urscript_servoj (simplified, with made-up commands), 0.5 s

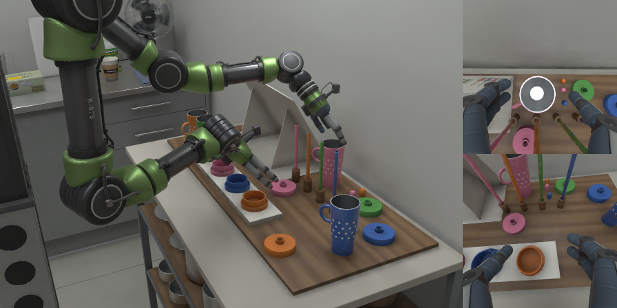R joints -21 -10 109 32 -53 87, 518 -37 1043, 64 1 -77, 0 -100 0, 86, tips 0 -52 145, 12 51 146, -12 51 147. L joints -12 38 55 41 -65 77, 777 14 1088, 50 -5 -87, -9 -100 0, 92, tips 0 55 145, 12 -53 147, -12 -54 147. Torso joints 837. Base. Camera -38 -1155 1698, 35 83 -43, 91 -40 -4
right: servoj([-0.3679, -0.1830, 1.8992, 0.5618, -0.9310, 1.5188])
right: rq_move(82)
right: set_thumb([0.000, -0.052, 0.145])
right: set_index([0.012, 0.051, 0.146])
right: set_middle([-0.012, 0.051, 0.147])
left: servoj([-0.2095, 0.6584, 0.9580, 0.7157, -1.1305, 1.3434])
left: rq_move(70)
left: set_thumb([0.000, 0.055, 0.145])
left: set_index([0.012, -0.053, 0.147])
left: set_middle([-0.012, -0.054, 0.147])
set_torso([0.837])
set_base([0.000, 0.000, 0.0000])

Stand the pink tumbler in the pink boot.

right: servoj([-0.3713, -0.1803, 1.8941, 0.5604, -0.9275, 1.5209])
right: rq_move(81)
right: set_thumb([0.000, -0.053, 0.145])
right: set_middle([-0.012, 0.052, 0.146])
left: servoj([-0.2072, 0.6562, 0.9546, 0.7185, -1.1262, 1.3377])
left: set_thumb([0.000, 0.055, 0.146])
left: set_index([0.012, -0.054, 0.147])
set_base([0.000, 0.000, -0.0001])
